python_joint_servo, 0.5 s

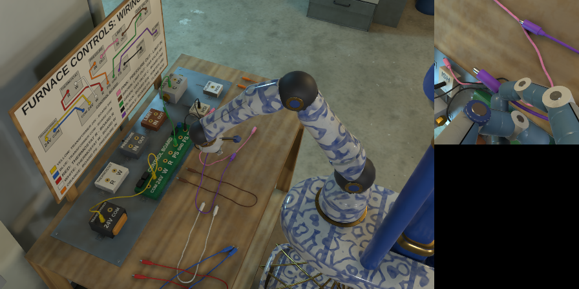R joints -11 31 0 108 -44 53 -38, 518 -50 941, 8 -55 -83, 19 83 -53, 13, tips 0 28 103, 5 -3 140, -8 -4 141. Torso joints 537. Base. Camera 127 798 2071, 26 -58 -77, -91 -42 1
arm.servo_j([-0.192, 0.538, 0.006, 1.878, -0.773, 0.921, -0.666])
arm.gripper.move(0.013)
arm.move_thumb(0.000, 0.028, 0.103)
arm.move_index(0.005, -0.003, 0.140)
arm.move_middle(-0.008, -0.004, 0.141)
torso.move(0.537)
base.move(0.000, 0.000, 0.000)

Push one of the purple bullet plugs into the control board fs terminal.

arm.servo_j([0.014, 0.431, 0.027, 1.803, -0.402, 0.726, -0.530])
arm.gripper.move(0.017)
arm.move_index(-0.012, -0.006, 0.129)
arm.move_middle(0.007, -0.004, 0.132)
